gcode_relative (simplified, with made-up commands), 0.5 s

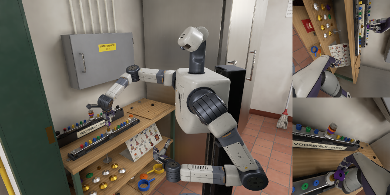R 553 -262 106, 0 -1 -100, 12 -99 1, 25, tips 15 26 124, 24 65 125, 6 67 125, -10 43 56, -22 41 51. L 215 -46 53, -29 -92 26, -64 38 66, 96, tips 15 12 123, 21 -106 124, 4 -106 125, -13 -107 122, -28 -104 102. Base. Camera 330 808 662, -4 -94 -34, -100 6 -4

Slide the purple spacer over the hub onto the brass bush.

T1 G91 G1 X0.0 Y0.1 Z-11.6 A0.0 B0.0 C0.0 S10.3
